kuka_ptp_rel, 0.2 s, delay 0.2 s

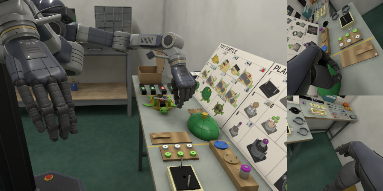R joints -31 81 55 106 -65 -97 -35, 494 -316 245, 0 0 -100, 89 -45 0, 96, tips 15 -12 123, 21 106 124, 4 106 125, -13 107 122, -28 104 102. L joints 29 79 -74 54 90 -64 -33, 655 143 100, 0 0 -100, -61 79 0, 1, tips 15 -35 124, 16 -59 126, 6 -44 67, -10 -41 60, -21 -40 54. Torso joints 495. Camera 755 -599 436, -28 88 -38, 95 32 3

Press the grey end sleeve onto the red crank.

L: PTP_REL {A1 7.28, A2 -1.22, A3 0.02, A4 4.77, A5 1.10, A6 -1.84, A7 -3.00}
L: GRIP(0.0)
L: SET_thumb({thumb_x 0.1, thumb_y -1.1, thumb_z -0.8})
L: SET_middle({middle_x 0.1, middle_y -1.1, middle_z -1.7})
L: SET_ring({ring_x 0.0, ring_y -0.1, ring_z -1.1})
L: SET_little({little_x 0.0, little_y 0.0, little_z -1.0})
